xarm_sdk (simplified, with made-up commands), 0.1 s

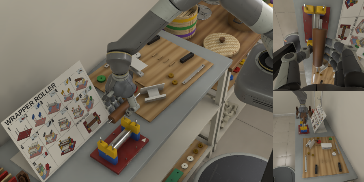R 531 348 194, 0 0 -100, 99 -16 0, 33, tips 0 -28 175, 30 28 178, 0 28 178, -30 28 178. Base. Camera -48 1265 1397, 34 -61 -71, -88 -47 -2
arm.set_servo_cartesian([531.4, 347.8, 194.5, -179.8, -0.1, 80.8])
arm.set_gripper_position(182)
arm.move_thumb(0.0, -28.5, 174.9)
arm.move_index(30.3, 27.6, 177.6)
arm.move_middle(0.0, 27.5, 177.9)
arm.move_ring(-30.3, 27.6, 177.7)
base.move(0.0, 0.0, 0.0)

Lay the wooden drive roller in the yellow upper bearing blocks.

arm.set_servo_cartesian([523.0, 388.6, 185.6, -179.9, 0.0, 81.0])
arm.set_gripper_position(100)
arm.move_thumb(0.0, 5.7, 158.8)
arm.move_index(30.3, 7.8, 171.2)
arm.move_middle(0.0, 5.7, 170.9)
arm.move_ring(-30.3, 6.8, 171.2)
